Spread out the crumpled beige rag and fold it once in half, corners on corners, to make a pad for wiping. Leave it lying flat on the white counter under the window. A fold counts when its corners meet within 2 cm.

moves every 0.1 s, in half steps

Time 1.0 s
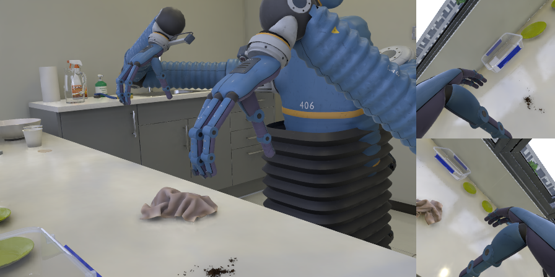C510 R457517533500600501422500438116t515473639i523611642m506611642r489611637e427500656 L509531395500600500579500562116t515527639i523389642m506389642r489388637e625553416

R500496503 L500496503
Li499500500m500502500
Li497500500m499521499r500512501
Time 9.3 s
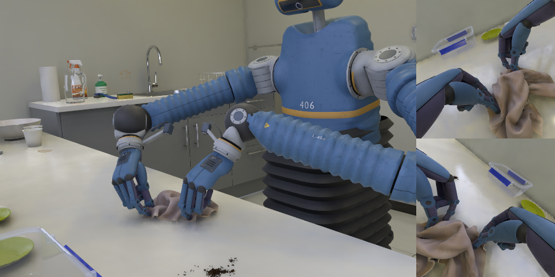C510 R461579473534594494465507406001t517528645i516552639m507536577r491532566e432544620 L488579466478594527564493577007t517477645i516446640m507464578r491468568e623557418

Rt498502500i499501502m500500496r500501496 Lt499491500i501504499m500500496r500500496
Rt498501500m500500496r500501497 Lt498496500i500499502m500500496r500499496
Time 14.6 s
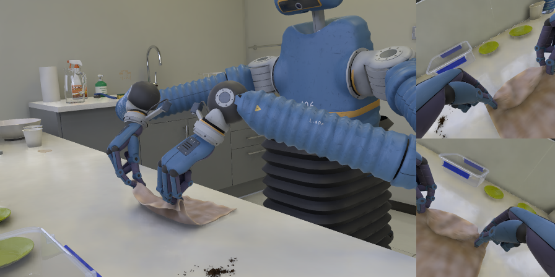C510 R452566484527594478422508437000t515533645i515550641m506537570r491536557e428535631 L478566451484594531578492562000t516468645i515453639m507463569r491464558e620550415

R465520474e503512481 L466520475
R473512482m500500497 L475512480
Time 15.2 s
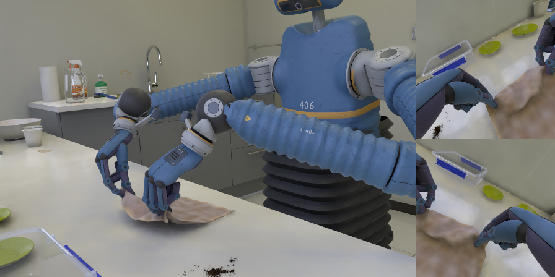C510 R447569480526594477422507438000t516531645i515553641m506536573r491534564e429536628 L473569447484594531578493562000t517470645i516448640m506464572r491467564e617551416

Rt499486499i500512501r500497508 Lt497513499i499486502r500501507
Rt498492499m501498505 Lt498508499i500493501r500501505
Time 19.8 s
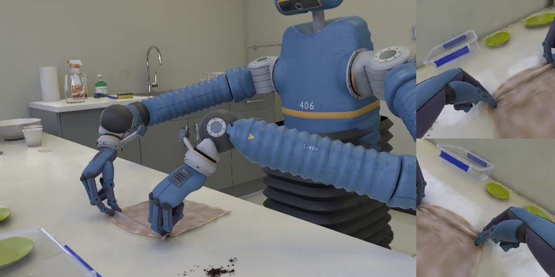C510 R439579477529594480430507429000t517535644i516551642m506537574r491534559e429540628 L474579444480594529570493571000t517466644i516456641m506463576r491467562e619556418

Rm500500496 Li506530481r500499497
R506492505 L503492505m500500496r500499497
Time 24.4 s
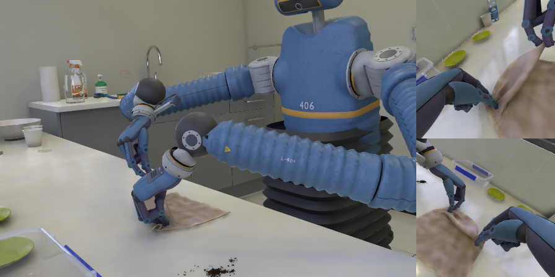C510 R458562496527594478430504429000t517535644i516551642m506537568r491536558e428534643 L470579455502594535599493513000t518469645i517457638m506465575r491467563e610555419

Lr500499497
L501500501t500466494i503523487m501500496r500499497
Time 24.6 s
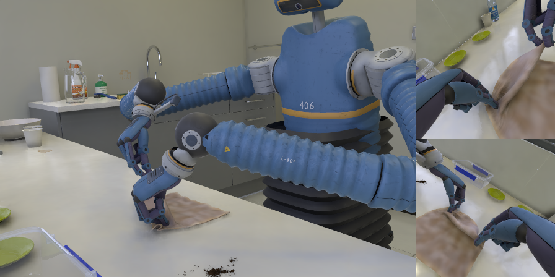C510 R458562496527594478430504429000t517535644i516551642m506537568r491536558e428534643 L469579455502594535599493513000t518469645i517457638m506465573r491467561e610555419

L506494503499496501500r500499497
L512486505499490501500m500500496r500498498
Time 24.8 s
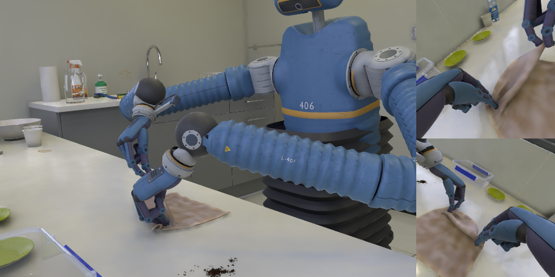C510 R458562496527594478430504429000t517535644i516551642m506537568r491536558e428534643 L470578455502594535599493514000t517468645i517457638m507465573r491466559e610555418

L517472508499482501500i504524486
L523458510499478501500t501466493
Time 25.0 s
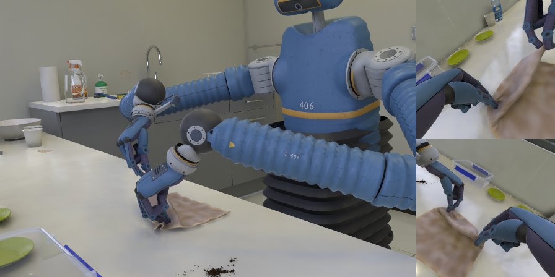C510 R458562496527594478430504429000t517535644i516551642m506537568r491536558e428534643 L471576456499594535598493520000t517468645i516457639m506465572r491465558e612554418

L529452510499474501500m501500496e525482490
L533456511499474501500
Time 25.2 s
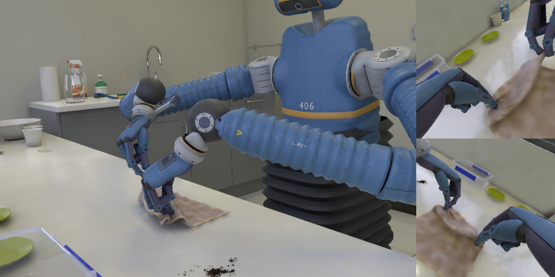C510 R458562496527594478430504429000t517535644i516551642m506537568r491536558e428534643 L474572457496594534596494529000t517468644i516457639m506464571r491464558e615552417

L533464511499474501500t501465493i505525485m500500496
L535474512499472501500i505526485
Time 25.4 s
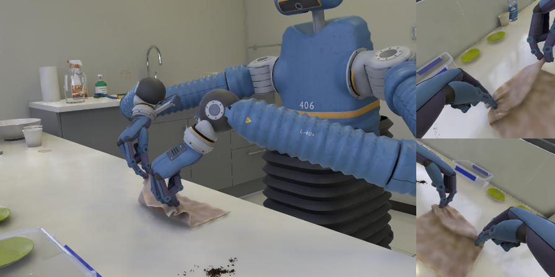C510 R458562496527594478430504429000t517535644i516551642m506537568r491536558e428534643 L477568457492594533592495538000t516468644i516457639m507464571r491464558e618551416

L533478514499472501500t501464493m500500496
L536480514499474501500i505527484
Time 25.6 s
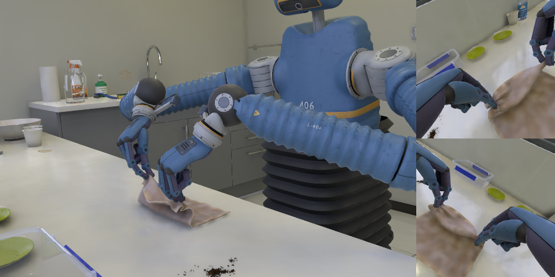C510 R458562496527594478430504429000t517535644i516551642m506537568r491536558e428534643 L480566459487594531588496548000t516468644i516457639m506464570r491464558e621550415

L538484515500474500500m501499496
L538488515500474500500
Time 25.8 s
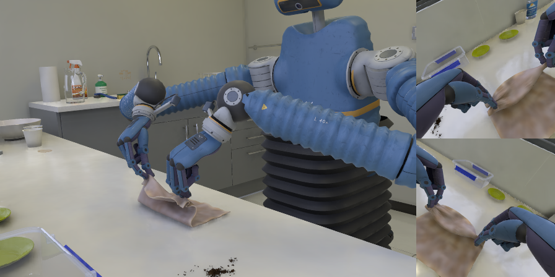C510 R458562496527594478430504429000t517535644i516551642m506537568r491536558e428534643 L484564460484594530583496556000t516468644i516457640m506464569r491464558e623550415

L538488515499474501500
L536488514499476501500m500500497
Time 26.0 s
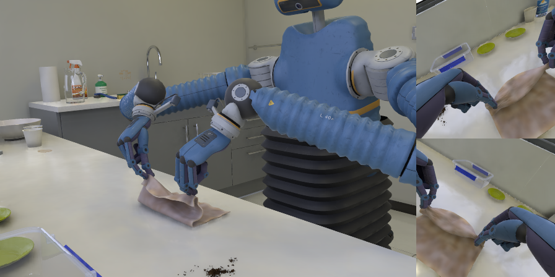C510 R458562496527594478430504429000t517535644i516551642m506537568r491536558e428534643 L488564461481594528577497564000t516468644i516457640m507463569r491464558e626550415

L528490511500482500500
L517494508500488500500t502464493
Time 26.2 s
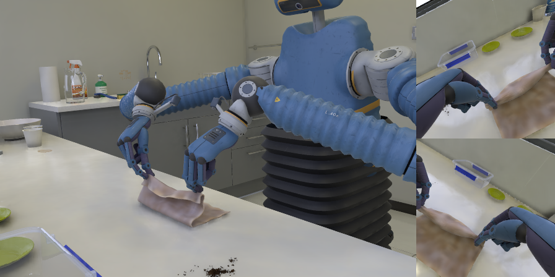C510 R458562496527594478430504429000t517535644i516551642m506537568r491536558e428534643 L491563462478594526572497569000t516468644i516457640m507463569r491464558e627550415

Le499496499
L503496503
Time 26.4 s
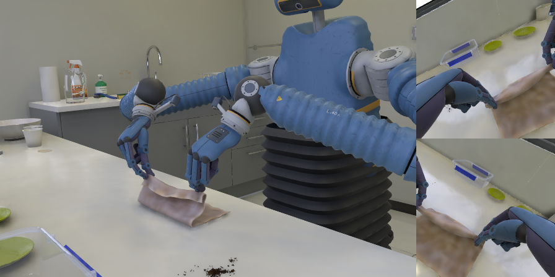C510 R458562496527594478430504429000t517535644i516551642m506537568r491536558e428534643 L492563462477594526570497571000t516468644i516457640m506463569r491464558e627550415

hold
hold
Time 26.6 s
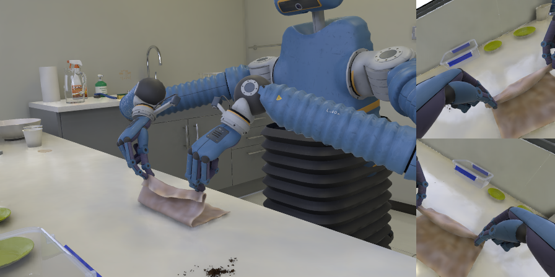C510 R458562496527594478430504429000t517535644i516551642m506537568r491536558e428534643 L492563462478594526570497571000t516468644i516457640m506463569r491464558e627550415

hold
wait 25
R506504505501500499500 L504504504501500499500
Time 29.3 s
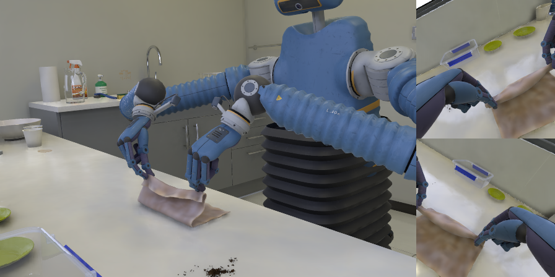C510 R458562496527594478430504429000t517535644i516551642m506537568r491536558e428534643 L492563462478594526570497571000t516468644i516457640m506463569r491464558e627550415

R512512511503502497500 L507512507504502496500
R518524519505504494500 L512524511507504493500
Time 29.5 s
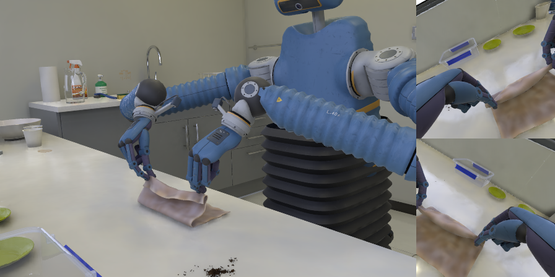C510 R459564497528594479429505429000t517535644i516551642m506537568r491536558e428535643 L493564463479594527571495571000t516468644i516457640m506463569r491464558e628550415

R524532524508506491500e503510505 L516532515508506491500
R528536525511508491500 L517536518509508490500
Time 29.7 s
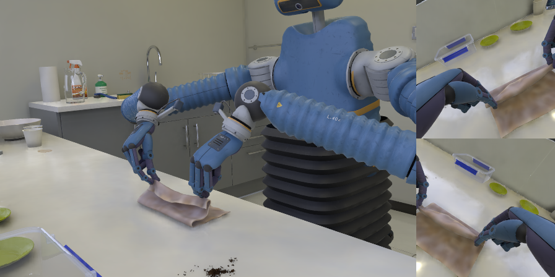C510 R462568499530593481428509431000t517535644i516551642m506537568r491536558e429536644 L494568465483594530572491569000t516468644i516457640m506463569r491464558e629551415

R527536524509508492500 L515534516508508491500
R521528519507504493500 L515528513507506493500
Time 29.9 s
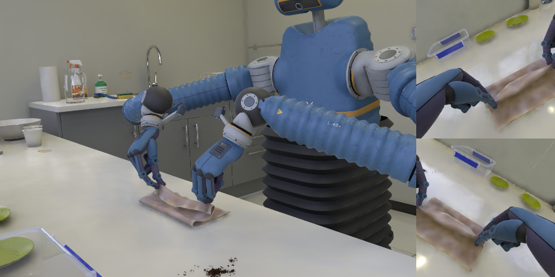C510 R464572502532593484426514434000t517535644i516551642m506537568r491536558e429537644 L496572466487593534574486566000t516467644i516457640m506463569r491464558e630552416

R514518515505502494500t502537492i505469482 L510516509507502495500i505527484
R509506508503502497500t500525496i503478488m500499501r500499503 L505504507t501475497i503517490m500501500r500501503
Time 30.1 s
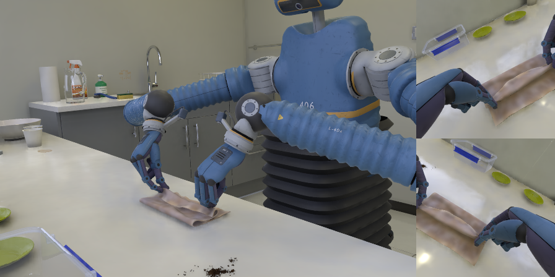C510 R466574503534593485426517435000t517535644i515551642m506537568r491536558e429538645 L497574467489593536574483565000t516467644i516457640m506463569r491464558e631553416

Rt499503501i501496497m500498506r500498506 Lt499496501i500497499m500500502r500502506
R501498501t499488501i500509500m500498510r500496511 L501498501t498510500i499483502m500501505r500505509
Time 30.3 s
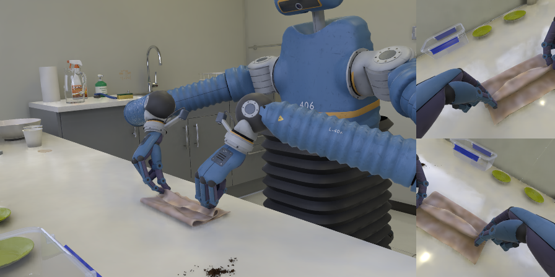C510 R467575504535593485426517435000t517535644i516552642m506536570r491534561e429538645 L498575468490592537574483565000t516467645i516456639m506464570r491466561e631554416

Rt498485500i499511500m500499505 Lt498513500i499481503m500502510r500503509
Rt498484500i499511501m500500503r500499506 Li499487502r500501506
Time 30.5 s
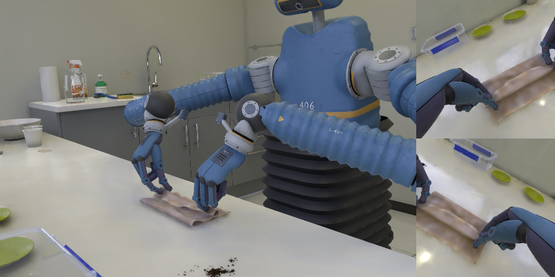C510 R466575504535593485426517435005t517526645i515558642m506534575r491531568e429538645 L498575468490592537574483565005t516474645i515442642m506466574r491469567e631554416

Rt498494500i500504501m500500503
Rm500501504 Lt499502500r500500501
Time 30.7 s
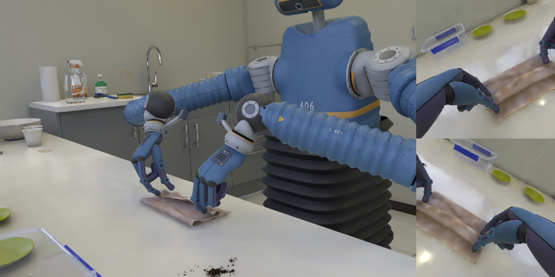C510 R466575504535593485426517435013t516521645i515563642m506534575r491532570e429538645 L498575468490592537574483565011t516478645i515438642m506467577r491468570e631554416

R503496503t499498500i500501500m501500503 L502496504t499503500i500498500
R509498508503500497500t499494500i500505500m501500503 L508498509501502496500t498506500i500495500
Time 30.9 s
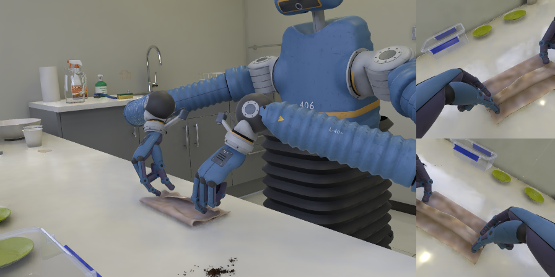C510 R467575504535593485426517435013t516520645i515563642m506534576r491532570e429538645 L498575468490592537574483565012t516479645i515437642m506467578r491469570e631554416

R516498515505500494500t499491500i500508500 L516498515504502493500t498509499i500492500
R521500522508500491500t498491499i500508500m500500503 L524500521508500491500t498510499i500492500
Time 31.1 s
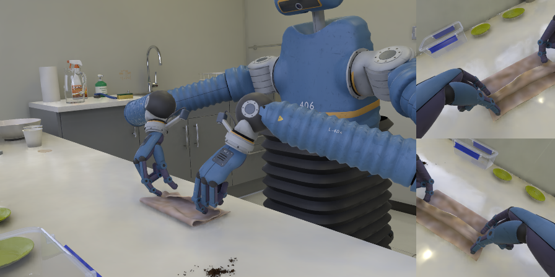C510 R468575505537592487426520435019t517516645i515568642m506533577r491532570e429538645 L499575469492592538574480564018t516483645i515433642m506467578r491469570e631553416

R527500527509500490500 L530500527509500490500
R534500531507500493500e500498508 L534500531507500493500
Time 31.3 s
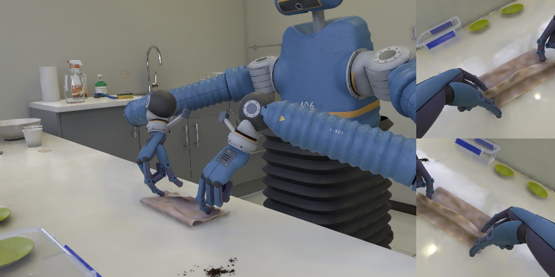C510 R471575508540591490427525436025t516512644i515572642m506533578r491532570e429539646 L502575472496591541573475564026t516488644i515428642m506467579r491469570e632554416

R542498535 L539498535504500496500
R543498539501500499500m500501502 L542498537t499502500e520496499
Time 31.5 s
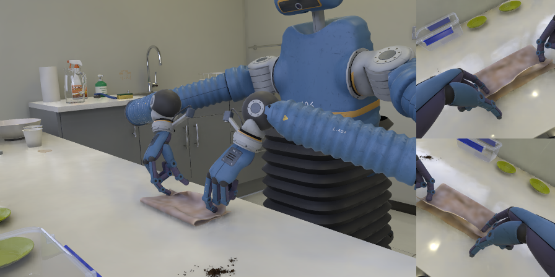C510 R475575511541591491427527437026t516512644i515573642m506533578r491532570e429538648 L506576476497590543572473563027t516489644i515427642m506467579r491469570e634554416

R540496539 L543494536
R535484536499500501500 L540484530497500503500
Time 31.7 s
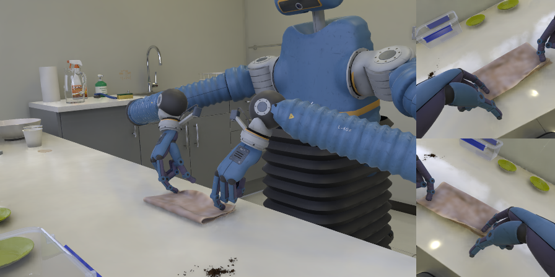C510 R480575515542591491427527437026t516512644i515573642m506533579r491532570e430538650 L511575479497590543572472563028t516490644i515427642m506466579r491469570e636553416

R526470534496500504500 L537470522496500504500
R510442533492500509500 L534442507492500509500
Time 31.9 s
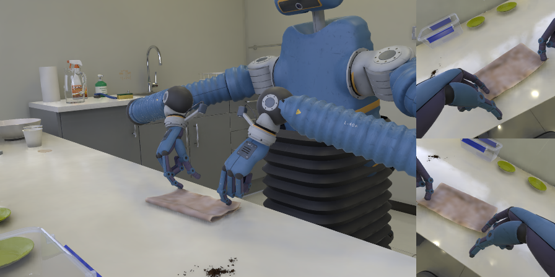C510 R482573519540591490427525436027t516512644i515573642m506534579r491532570e430537652 L515573482495591541573475564028t516490644i515427642m506466580r491469570e639552415

R496418534488500513500e498460536 L532416494488500513500
R492406533487498515500e496450537 L530406487487500515500
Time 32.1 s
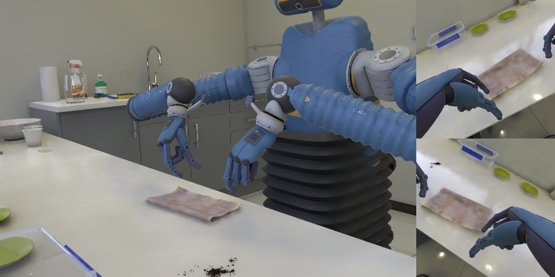C510 R482565522536592486426519436027t516511644i515573642m506534579r491532570e429533656 L518565481491592537574481565028t516490644i515427642m506466580r491469570e642547414

R490410532487498515500 L530412487487502515500
R493434523491500510500 L522434490491502510500
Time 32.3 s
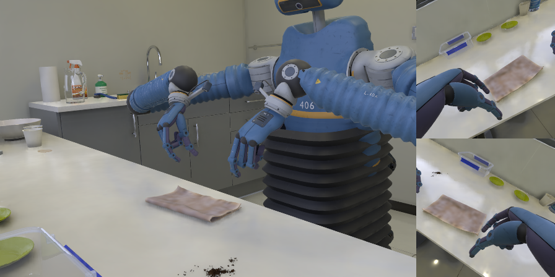C510 R481555525530593481425511434027t516511644i515573642m506534579r491532570e429528660 L521555479486593533575489565028t516490644i515427642m506466580r491469570e645543413

R495458514493500507500 L512456495493500507500
R499478507 L505478497
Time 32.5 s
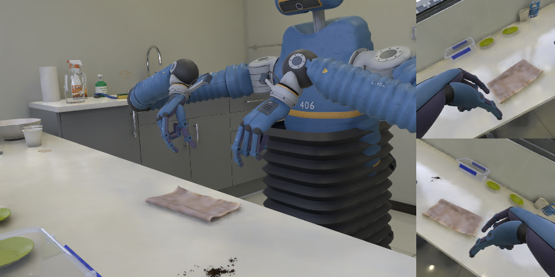C510 R480551527528594479425507434027t516511644i515573642m506534579r491532570e429526662 L522551478483594530575493566028t516490644i515427642m506466580r491469570e647541413

hold
L501496501
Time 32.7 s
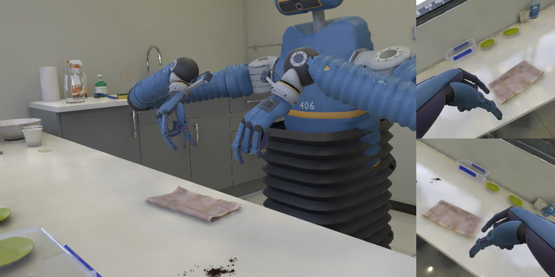C510 R480550527527594479425507434027t516511644i515573642m506534579r491532570e429526663 L522550478483594530575493566028t516490644i515427642m506466580r491469570e647540413

hold
hold
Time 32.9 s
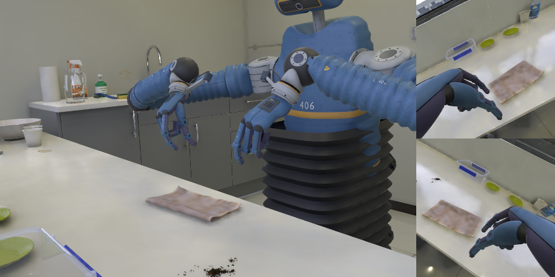C510 R480550527527594479425507434027t516511644i515573642m506534579r491532570e429526663 L522550478483594530575493566028t516490644i515427642m506466580r491469570e647540413

hold
hold
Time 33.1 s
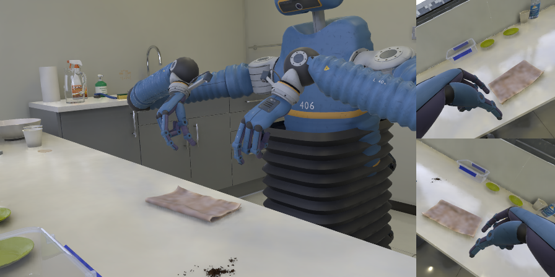C510 R480550527527594479425507434027t516511644i515573642m506534579r491532570e429526663 L522550478483594530575493566028t516490644i515427642m506466580r491469570e647540413

R501498501
hold
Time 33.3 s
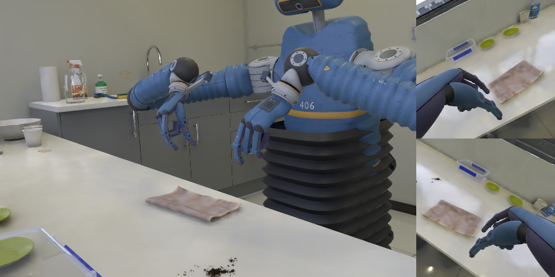C510 R480550527527594479425507434027t516511644i515573642m506534579r491532570e429526663 L522550478483594530575493566028t516490644i515427642m506466580r491469570e647540413

R501498501
hold
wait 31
done
